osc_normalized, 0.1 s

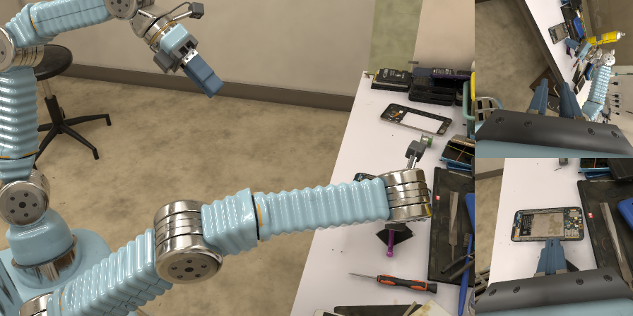R 693 -324 20, 46 50 -73, 74 -68 0, 1. L 465 -48 209, 41 -64 -66, -8 -74 67, 24. Camera 166 -832 695, 31 72 -62, 90 -44 -6

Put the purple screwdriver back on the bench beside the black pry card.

[0.000, 0.001, -0.008, 0.000, 0.000, 0.000, 1.00, 0.000, 0.000, 0.000, 0.000, 0.000, 0.000, 0.48]
